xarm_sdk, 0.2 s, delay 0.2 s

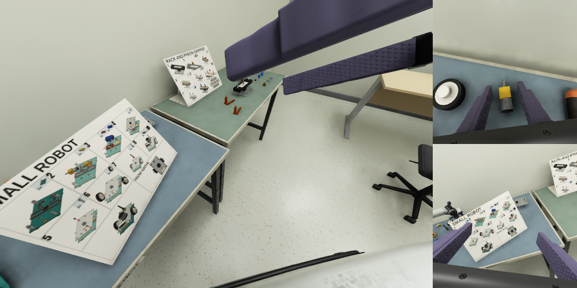R 301 -115 1308, 60 62 -50, 48 -78 -40, 128. L 478 775 877, 26 58 -77, 91 -41 0, 50. Base. Camera 149 -16 1371, 68 -14 -72, -20 -98 0
right.set_servo_cartesian([301.1, -115.0, 1308.0, -140.9, -50.2, -0.7])
right.set_gripper_position(850)
left.set_servo_cartesian([478.4, 774.9, 877.3, 179.7, -39.7, 66.0])
left.set_gripper_position(330)
base.move(0.0, 0.0, 0.0)

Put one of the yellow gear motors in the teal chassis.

right.set_servo_cartesian([301.1, -115.3, 1308.0, -140.9, -50.2, -0.7])
left.set_servo_cartesian([478.5, 774.9, 877.3, 180.3, -39.5, 65.8])
left.set_gripper_position(0)
